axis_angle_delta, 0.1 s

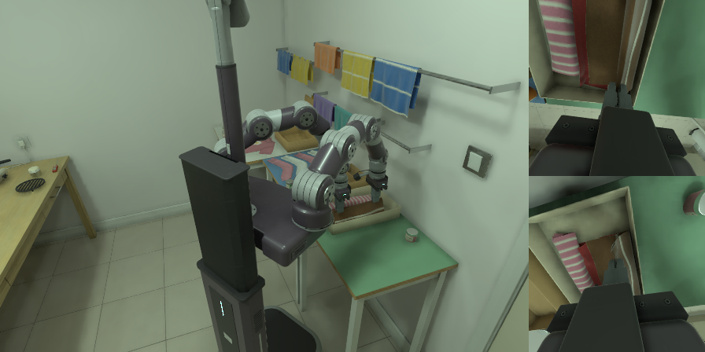R 573 -174 106, 6 -4 -100, -55 -84 0, 2. L 421 -83 97, 5 -4 -100, -54 -84 1, 7. Base. Camera -575 -631 927, 61 61 -50, 68 -73 -6

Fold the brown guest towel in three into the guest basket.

right position: 0.5 0.8 -0.8; rotation: 0.45 0.86 -0.24 0.2; gripper: 0.3
left position: 0.5 0.8 -0.8; rotation: 0.91 0.41 -0.07 0.8; gripper: 0.5
base: 0.0 0.0 0.0
